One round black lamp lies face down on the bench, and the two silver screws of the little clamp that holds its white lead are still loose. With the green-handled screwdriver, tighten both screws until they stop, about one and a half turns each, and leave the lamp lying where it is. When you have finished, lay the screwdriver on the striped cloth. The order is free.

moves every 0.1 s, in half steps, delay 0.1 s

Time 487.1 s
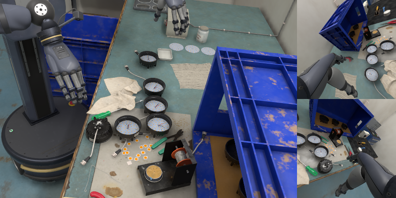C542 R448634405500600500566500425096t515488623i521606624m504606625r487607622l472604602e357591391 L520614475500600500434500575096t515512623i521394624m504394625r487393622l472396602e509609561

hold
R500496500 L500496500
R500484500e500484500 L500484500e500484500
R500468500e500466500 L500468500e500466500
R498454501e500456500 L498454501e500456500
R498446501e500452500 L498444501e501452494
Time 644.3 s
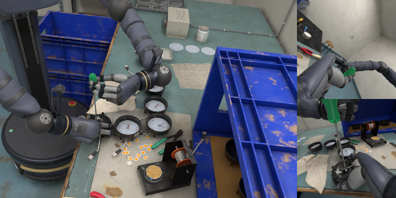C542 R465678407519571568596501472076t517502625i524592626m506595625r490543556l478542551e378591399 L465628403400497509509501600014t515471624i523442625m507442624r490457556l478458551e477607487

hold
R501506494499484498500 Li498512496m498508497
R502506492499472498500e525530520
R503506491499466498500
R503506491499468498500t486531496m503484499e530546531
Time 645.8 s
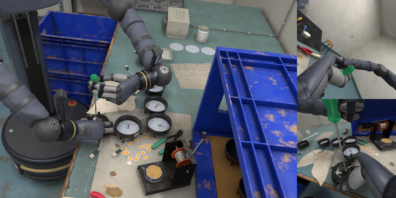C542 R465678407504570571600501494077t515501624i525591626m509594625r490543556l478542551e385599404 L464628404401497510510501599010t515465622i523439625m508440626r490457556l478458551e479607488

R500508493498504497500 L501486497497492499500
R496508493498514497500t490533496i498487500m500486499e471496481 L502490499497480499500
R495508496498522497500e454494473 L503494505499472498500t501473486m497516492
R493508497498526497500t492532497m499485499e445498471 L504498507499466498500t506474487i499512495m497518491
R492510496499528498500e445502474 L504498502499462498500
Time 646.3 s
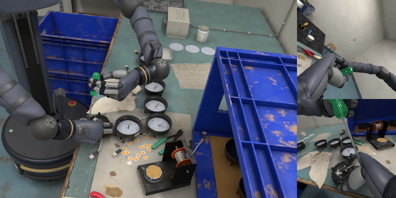C542 R465678406510571570599501484076t512501624i525590626m509594625r490543556l478542551e380597401 L465625404400498498498501600007t507462621i523442624m508438627r490457556l478458551e489610502

R493510497499530498500t496532498m499484499 L504498502497462499500t508474488i498511496m498519490
R494510499498532497500 L503498505497462499500
R494510502498532497500t499532498 L503498505499462498500
R495512503499530496500 L502498503500462500500t509475488m499520489
R498512504499530496500t501532498 L502498503500462500500
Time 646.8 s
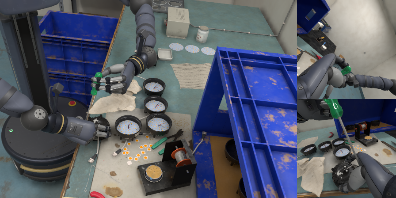C542 R464677404529571564591501458076t510501624i525590626m509594626r490543556l478542551e368595395 L465625404406499465465503594007t508462620i523442624m506438627r490457556l478458551e496616522

R499512506499532498500 L501500504499462498500
R500512507499534498500t503532498 L502498503499462498500t507473487i498514495m496520490
R502512506499530496500 L499498503499462498500t505486495i499510496m496512495
R504510502499518496500t504532498i497487500m498484498 L499498503499462498500t505483493i498511496m496514494
L501500502497470499500t502509507i501498503m498503502r500503510l501503509
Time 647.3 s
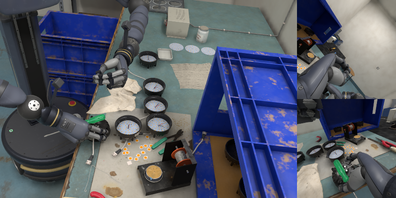C542 R463678404546570554576501435076t512501624i525590626m509594626r490543556l478542551e356601394 L466624404426500432432504573000t513452618i523449623m507446624r490457556l478458551e492627534

Lt502507506
Rt503532498 L504502499500496500500i502500502m499503501
Lt501499502i501503500m499503499
Lt502487495i499507497m499508496r500499499l500500499
R500500500500500500500 Lt503473488i496514494m498514492r500500497l501500497
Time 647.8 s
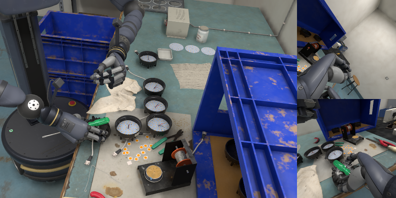C542 R463678404547570554575501434076t514501624i523590626m507594625r490543556l478542551e355602394 L466623404434500425425505566000t515459625i524448626m507448626r490460566l479461560e489631535

Lt504468482i495516492m498516490
R503502501 Lt505468482i495517492m498516490r500500497l501499497
Lt505469482i496516492m497515491r500500497l501500498
Lt505471482m498514491l500500498
Lt504475484i495514493m498512492r500500497l500500498
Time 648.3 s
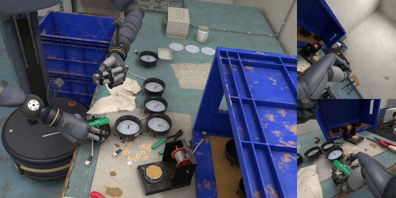C542 R463678404546570554575501434076t514501624i523590626m507594625r490543556l478542551e356602394 L466624404434500425425505566000t516452622i524450625m506452624r490460562l479460556e489631535

Lt502484490i499511495m497507495l500500498
Rt501520501i499492501m500491500 L507496507503498498500t501487492i499509496m497505497
Rt500503500i500499500m500498500 L523490523512494497500t500500497i501498500m499494501r500500501l501500501
Rt500499500i500501500m500501500 L538482540523490495500t499523503i502483502m502479504r500501503l500501504e556432538
Rt500498500i500502500m500502500 L549478552529486493500t499531504i502477502m500476504r500499505l500501503e563410545
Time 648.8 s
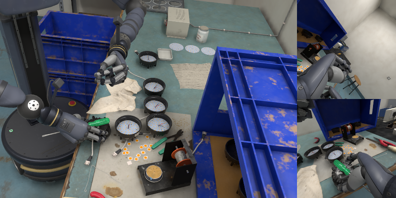C542 R463678403547570554575501434078t515500624i523592626m506594626r490543556l478542551e355602394 L470622407436506423423502564000t515449618i525449625m504452622r490460560l479460554e496623539

Rt499497500i500503500m500503500 L551478555534486490500m499482503r500500504e561392546
Rt499494500i500505500m500505500r500499501l500499501 L550476554534484490500i499489501m501489501r500499503l500500502e552386540
Rt500496500i500505500m500505500r500499502l500500503 L544474548535484491500t500505501i498497500m502495500r500500502e540392531
Rm500501500r500498506l500499503 L537474542535484491500t500501501m502497500l501500502
Rr500499504l501497504 L533474536537484490500t501499501i499501499m501500499r500500501l501500502
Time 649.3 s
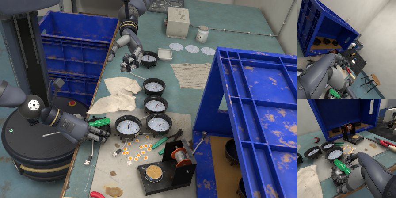C542 R463678404547570554575501434091t514494624i524598626m507600626r490542557l478541553e355602394 L483617420449534421414491551037t514480623i526427627m505428626r490460565l478461558e508596548

Rr500497504l501498505 L526476528537484490500
R500496500t500501501r500498503l500500503 L520474523535486491500i499500499
R500492500r500499503l500501503 L514474517535486491500i499500500
R499486498t500501500l501500502 L512474514534484490500t500499501i499501500m501501500
R500478500l501500501 L510474512534484490500
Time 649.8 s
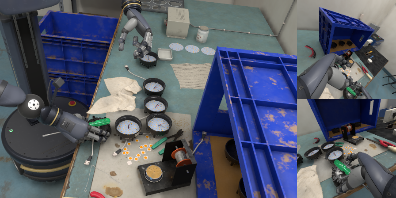C542 R463677404547570554575501434090t514494625i524599626m506599626r490539564l478540558e355601394 L489611428464562430407484534035t515478624i524428626m506428625r490460566l479461560e510581544

R500472500t500504500i500496500m500496500r500501502l501499501e498486494 L509476511535484491500e499450455
R500468500l500500501e499470491 L507474510535484491500
R499466503498502504500t500510500i500490500m500490500e503460491 L507474507537484490500
R501470502492506510500t500510500i500490500m500489500 L506476506537484490500
R502480503488512518500t500509500i500490500m500489500 L506476506535484491500
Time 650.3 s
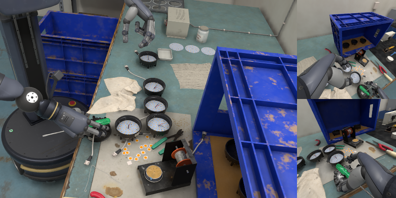C542 R463670404547571553574501433079t515499625i523593626m506594626r490540566l479539560e355595392 L492606431478582448403484516033t515478625i524429626m507429625r490460566l479461560e510571534

R501484504482516524500t500509500i500490500m500488500 L506476506534484490500
R502482506480518528500t500509500i500490500m500488500 L506476506534484490500
R501484504481518529500t500509500i500490500m500495500e558430508 L503476505535484491500
R501488504481518529500t500508500i500495500m500495500e559442514 L503478505535484491500e470456443
R498490504478520529500t501503499i500496499m500496499l500500499e550466515 L505478504535484491500e464438449
